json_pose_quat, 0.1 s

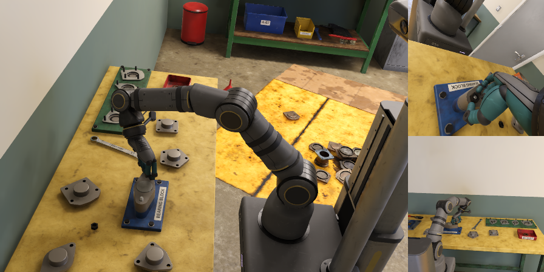R 461 -48 67, -2 3 -100, -57 82 3, 15, tips 14 20 90, 14 59 91, 5 36 62. Base. Camera 350 812 836, -3 -81 -58, -99 -4 11
{"arm": {"position": [0.461, -0.048, 0.067], "rotation": [0.004, 0.296, -0.955, -0.016], "gripper": 0.015, "thumb": [0.014, 0.020, 0.090], "index": [0.014, 0.059, 0.091], "middle": [0.005, 0.036, 0.062]}, "base": [0.000, 0.000, 0.000]}

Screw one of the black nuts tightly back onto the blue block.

{"arm": {"position": [0.461, -0.047, 0.066], "rotation": [0.007, 0.481, -0.877, -0.015]}}
